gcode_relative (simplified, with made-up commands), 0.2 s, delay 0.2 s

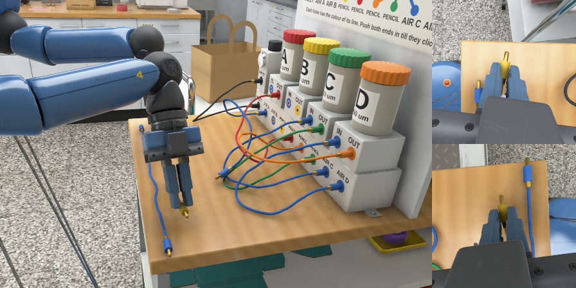R 382 -191 42, 7 -52 -85, -99 -11 -1, 11. L 382 221 56, 9 52 -85, 99 -16 1, 11. Base. Camera 286 -693 415, 26 85 -46, 96 -27 5

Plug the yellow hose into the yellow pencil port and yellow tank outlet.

T1 G91 G1 X4.1 Y5.9 Z26.0 A0.3 B-0.7 C6.8 S0.0
T2 G91 G1 X13.8 Y-12.7 Z25.7 A-0.2 B-0.3 C-8.0 S0.0
